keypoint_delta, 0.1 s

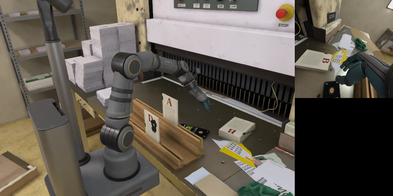R 239 523 996, 32 89 33, 41 19 -89, 23, tips 13 22 104, 18 57 105, 4 58 105. Base. Camera 1565, -3 42 91, 100 6 0

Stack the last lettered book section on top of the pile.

R468472505482508495510497501t500499501i500500501m500499499 B500500500
